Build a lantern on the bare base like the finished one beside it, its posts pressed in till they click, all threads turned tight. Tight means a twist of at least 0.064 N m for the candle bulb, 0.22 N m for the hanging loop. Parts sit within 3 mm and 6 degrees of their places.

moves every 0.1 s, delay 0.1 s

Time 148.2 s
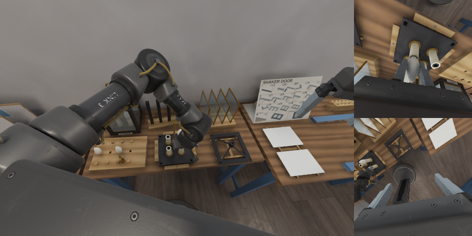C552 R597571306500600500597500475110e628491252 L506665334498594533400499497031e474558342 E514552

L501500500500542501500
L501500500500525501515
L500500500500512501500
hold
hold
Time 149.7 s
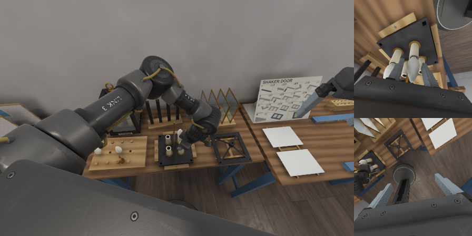C552 R597571306500600500597500475110e628491252 L505665333468594510467499406046e481563338 E514552

L500499500500440500500
L501500499500440500500e483507508
L500501498500443500500e476507510
L500499500500458500500
L499499500500475500481
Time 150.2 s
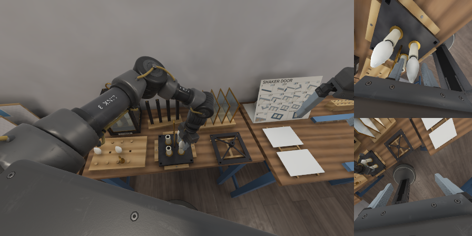C552 R597571306500600500597500475110e628491252 L505665333474594479561499421046e473564341 E514552

L500500499500489500500
L500500499500497500500
hold
hold
hold
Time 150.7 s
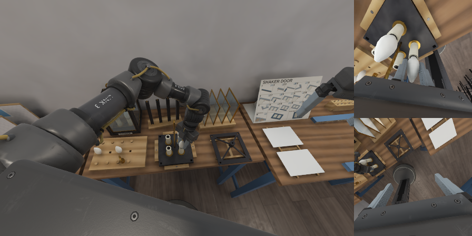C552 R597571306500600500597500475110e628491252 L505665333476594476569499428031e471565343 E514552

L500500501501504500495
L500500501501524500500
L499500501501545500500
L500500502500557500500e530480487
L500500502500560500500
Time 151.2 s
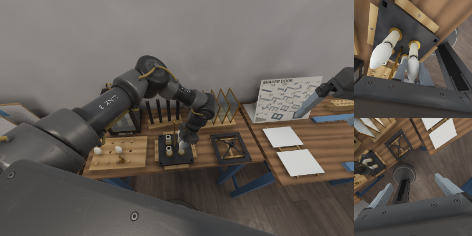C552 R597571306500600500597500475110e628491252 L505665333468594491522499402031e480561339 E514552

L500500502500559500500e516489492
L500500502500558500500e503498498
L501500502500559500500e498498501
L501500501500559500500e491501505
L501500501500559500500e485501508
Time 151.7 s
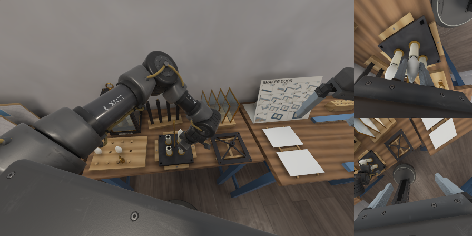C552 R597571306500600500597500475110e628491252 L505665334478594525425499434031e483558338 E514552

L501500501499559500500e476504511
L501500501499560501500
L501500500499557501500
L501500500500541500500
L501500500500523500500
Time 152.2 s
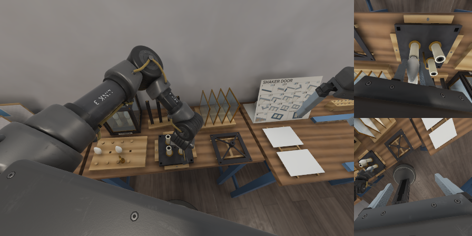C552 R597571306500600500597500475110e629491252 L506665334507594533403499524031e470557344 E514552

L500500499500510501500
hold
hold
hold
hold
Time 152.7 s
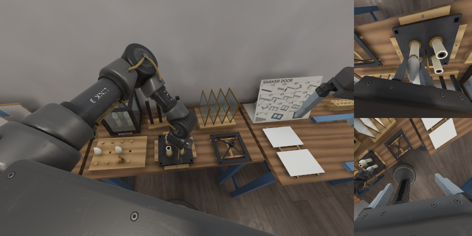C552 R597571306500600500597500475110e628491252 L506665334510594532405499531031e468556344 E514552

L500500499499501500515
hold
hold
hold
L500495500
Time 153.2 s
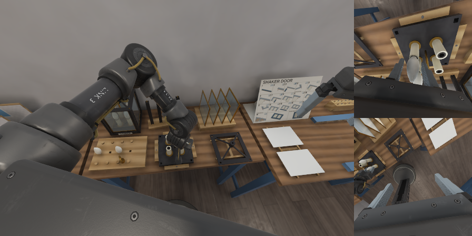C552 R597571306500600500597500475110e628491252 L506665334510594532405499532046e468556345 E514552

L500486500
L500475500
L499465500
L494463492500490500500
L484469480501474501500
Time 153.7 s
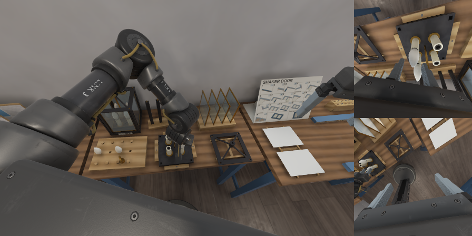C552 R597571306500600500597500475110e628491252 L505652333509594532404500528046e468544344 E514552

L474480474501462501500
L465492478501457500500
L461500485501456500500e511500495
L460504490501456501500
L462505492501457501500
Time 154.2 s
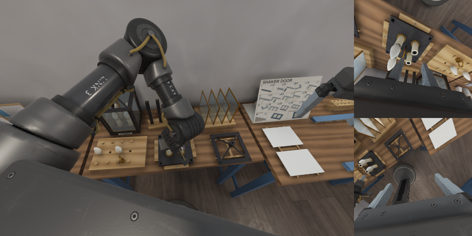C552 R597571306500600500597500475110e628491253 L489647324487594532407499463046e476541341 E514552

L464505491501457501500
L466504491501457501500
L467504491501457501500
L469504493500457501500e468503511
L469504494500457501500
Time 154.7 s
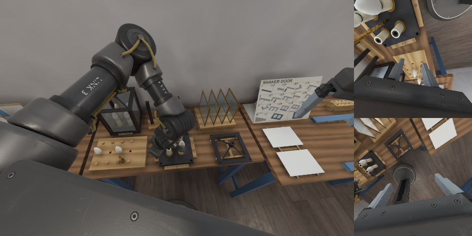C552 R597571306500600500597500475110e628491252 L470650319465593511467499406046e465545345 E514552

L470504495500457501500
L471505496500457501500
L472504497500457501500
L474504499500458500500
L475504500500458500500e433511500
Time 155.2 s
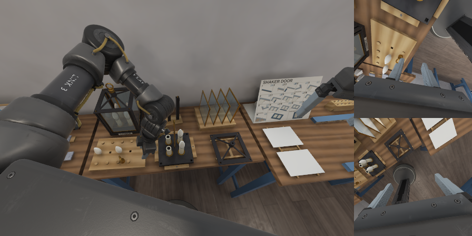C552 R597571306500600500597500475110e628491252 L455652317466593483544499410046e438547350 E514552

L475504501500458501500e432514495
L475504502499458501500e434510490
L476504504499458501500e433509484
Re500500500 L476504506499458500500e432513478
L476504508499457500500
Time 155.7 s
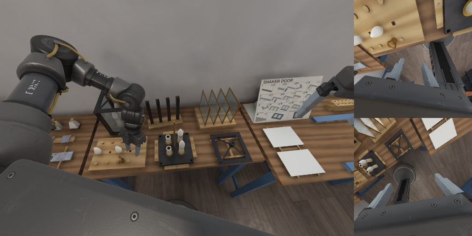C552 R597570306500600500597500475110e628489252 L444652318484592464591500459046e410550346 E514552

L475503511500457500500
L475506511499458501500
L475504514499458500500
L474505515499458500500
L471507517500458500500
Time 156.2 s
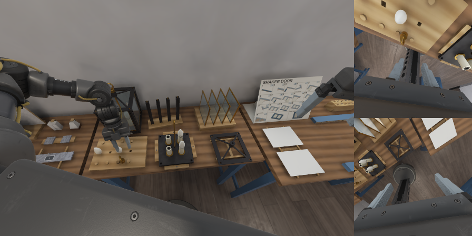C552 R597571306500600500597500475110e628491252 L429656326517591463590500543046e374557326 E514552

L469509519500458499500
L469514519500460499500e470503466
L472521518500464500500e480507475
L480524513500475500500e490509486
L491524506500489500500
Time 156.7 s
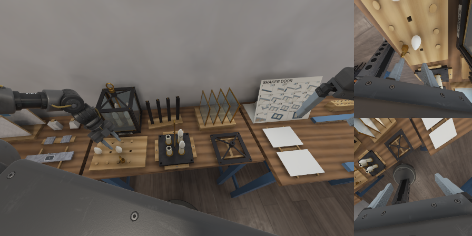C552 R597571306500600500597500475110e629491252 L415665335537591480546500589046e361561311 E514552

L499519501
hold
hold
hold
hold
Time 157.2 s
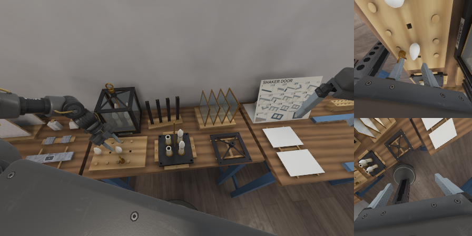C552 R597571306500600500597500475110e628491252 L414670335538591481544500590046e361563312 E514552

L499513500
L499527501
L500534500
L500531500
L500521500
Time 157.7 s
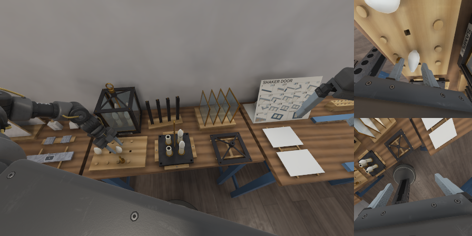C552 R597571306500600500597500475110e628491252 L414681335538591481544501590046e364568315 E514552

L500511499
hold
hold
hold
L500500501500499500481
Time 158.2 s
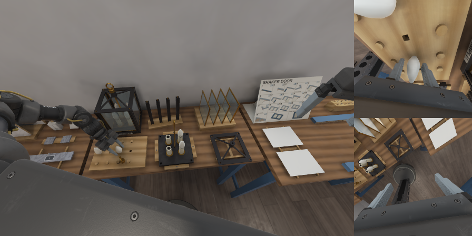C552 R597571306500600500597500475110e628491252 L414685335538591481544500590046e367571316 E514552

hold
hold
hold
hold
hold
L500500500500500500495
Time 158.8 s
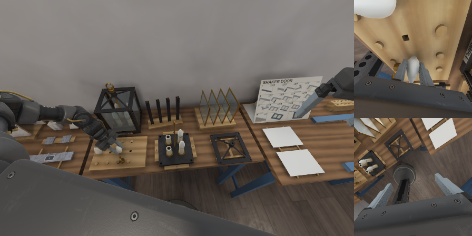C552 R597571306500600500597500475110e628491252 L414685335538591482543500590031e366571316 E514552

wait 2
L500485500
L504470500500499500500
L522462504500492500500
L544462508500485500500e498486501
L560466512500478500500e506492509
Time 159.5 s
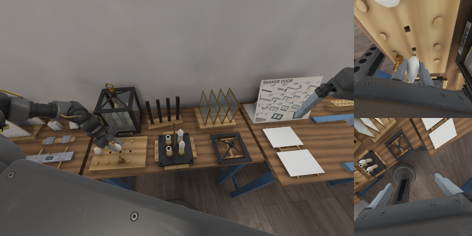C552 R597571306500600500597500475110e629491252 L420673336539591485536500593031e364565314 E514552

L565473514499473500500e513498516
L568478515499469499500e519503521
L568480515499467499500e527506527
L567481514500468499500e537505533
L566482514500469500500e548503539
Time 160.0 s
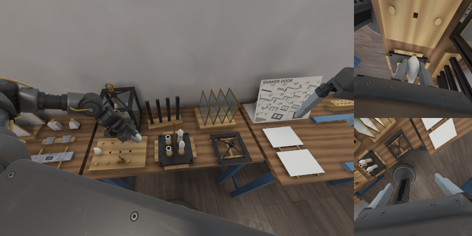C552 R597571306500600500597500475110e628491252 L451661343542591503491501600031e371565323 E514552

L565485513500472500500
L560490512500477499500
L547499509500483499500
L534507507499488500500
L517512503
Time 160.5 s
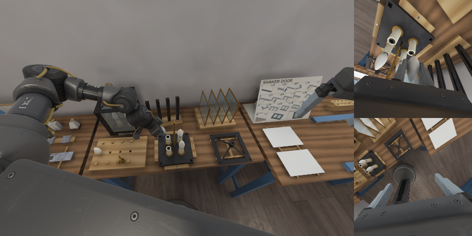C552 R597571306500600500597500475110e628491252 L483656349536591522447501585031e402569342 E514552

L505513501500498500500
L499510500
L499505499
hold
L500501500
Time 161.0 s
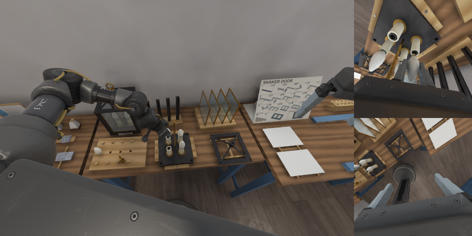C552 R597571306500600500597500475110e629491252 L487660350535591523444501583031e405572342 E514552

Le500497501
hold
L500499500
hold
L500500500501500500500
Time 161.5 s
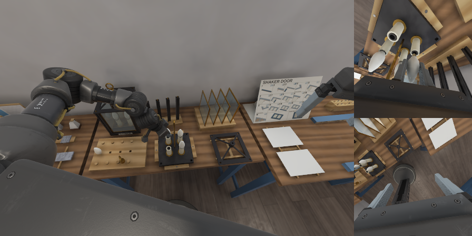C552 R597571306500600500597500475110e628491252 L487661350535591523444501583031e405572342 E514552

L500501500502500500500
L500504500502500501500
L500505499
L500505500
hold
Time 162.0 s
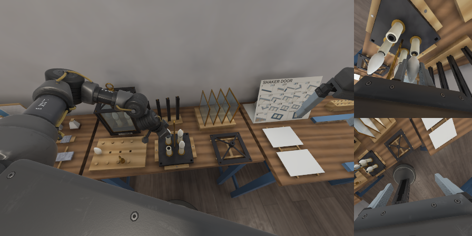C552 R597571306500600500597500475110e628491252 L487662350535591525444499583031e406573342 E514552

hold
hold
L500502499
L500504499500504500500
L500503499500522500500
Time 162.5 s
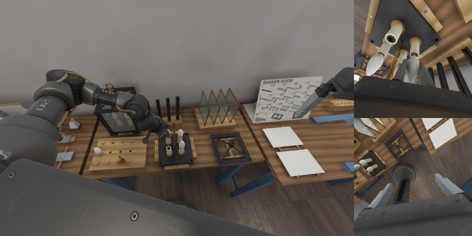C552 R597571306500600500597500475110e628491252 L487663350535590524445499584031e405574342 E514552

L500502499500543500500e490492498
L500502498500554500500
L500502498500555500500e512484508
L499502498500555501500
L499502498501556501500
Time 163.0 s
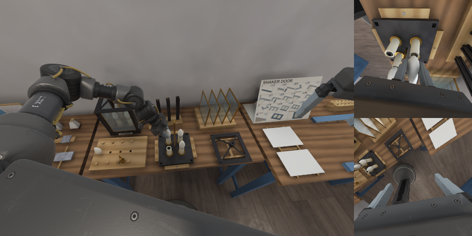C552 R597571306500600500597500475110e629491252 L487663349541590487531500595031e408567344 E514552

L499502498501556501500e551483516
L498502499501556500500
L498502499501556500500
L497502500502556500500e563494505
L497502500502556500500e561503500
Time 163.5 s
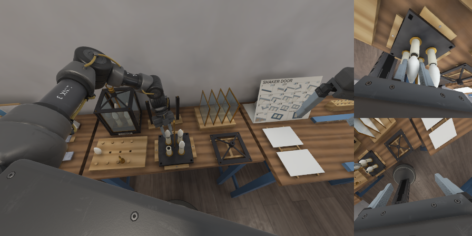C552 R597571306500600500597500475110e628491252 L486663348515590459594499534031e430560349 E514552

L497502501501556500500e560506495
L497501501501556500500e558502493
L498501501501553500500
L498501501500539500500e533498492
L499501501500522500515
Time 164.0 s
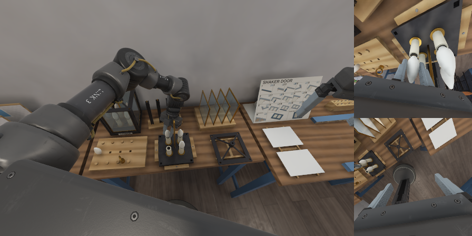C552 R597571306500600500597500475110e628491252 L485664349475590465581499441031e460560347 E514552

L499501501500509500500e504504498
hold
hold
L500499500500496500500
L501499498500476500500
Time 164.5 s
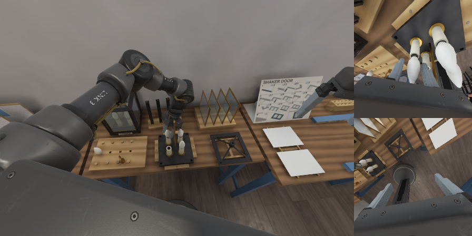C552 R597571306500600500597500475110e628491252 L485664349472590468574499433046e464561345 E514552

L501500498500453500500
L500501500500442500500
L500501501500440500500
L501500500500440499500
L501499499500440500500
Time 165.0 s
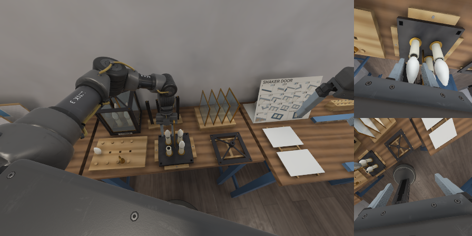C552 R597571306500600500597500475110e629491252 L486664348511590459597499523046e434570348 E514552

L502499499500440500500e428521485
L503499500500439500500
L503499501500440499500
L501500502500440499500
L500500502500439500500e469518481
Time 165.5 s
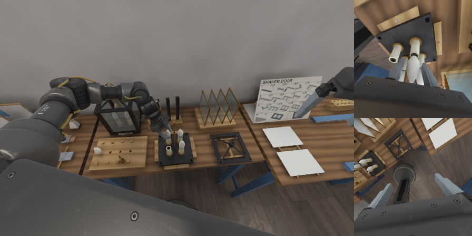C552 R597571306500600500597500475110e628491252 L487664349541591491524499597046e402582339 E514552

L500499502500442500500
L501499501500453499500
L501500501500466499481
L501500501500481500500
hold
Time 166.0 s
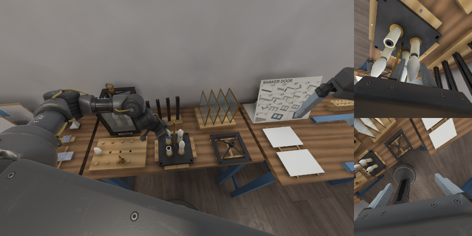C552 R597571306500600500597500475110e628491252 L487663350537590521452499588031e399588335 E514552

hold
L500501500500505500500
L500501499500525500495e495490502
L500501498500546500500
L500502498500557501500
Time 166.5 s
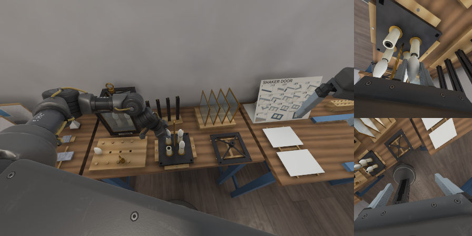C552 R597571306500600500597500475110e628491252 L487663350543590508484499599031e399584336 E514552

L499502498500560501500
L499502498500561501500
L498502498501561500500e549478523
L498502498501560500500
L498502499501560500500
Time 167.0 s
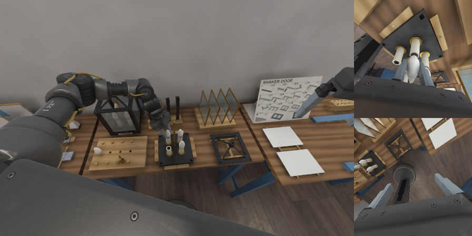C552 R597571306500600500597500475110e628491252 L486663349527590465580499560031e419574346 E514552

L497502499501560500500
L497501500501560500500
L497501500502560500500
L498501501501558500500
L498501501501548500500e549485493
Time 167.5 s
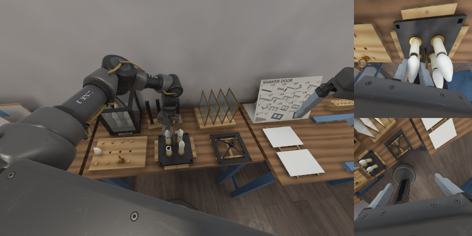C552 R597571306500600500597500475110e628491252 L485664348483590461591499458031e455564347 E514552

L498501501500535500515
L499501501500518500500
L499501501500506500500
hold
hold
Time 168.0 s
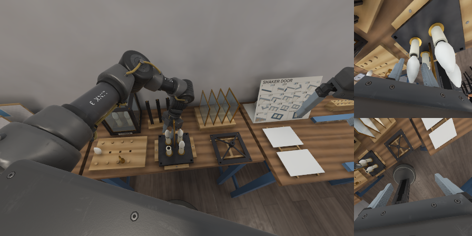C552 R597571306500600500597500475110e628491252 L485664349471590468573499431046e464561345 E514552

hold
hold
hold
hold
L500500499500476500500
